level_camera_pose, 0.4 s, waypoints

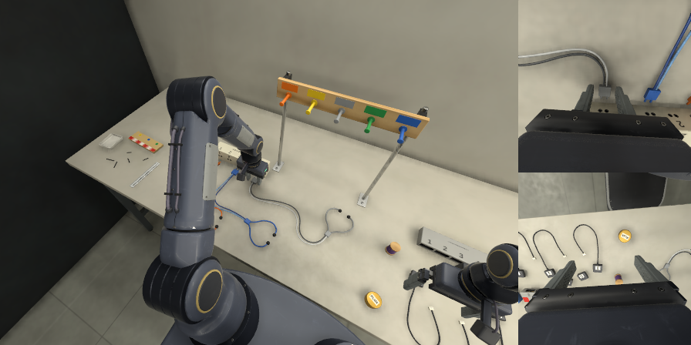R 404 584 92, 0 100 0, -89 0 46, 110. L -21 745 544, 4 100 7, -88 0 47, 40. Base. Camera 769, 0 79 61, 100 0 0
R601646273500600500411500546110 L495686386504600507412500547040 B500500500

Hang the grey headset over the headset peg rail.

L501675380503600507407500535040
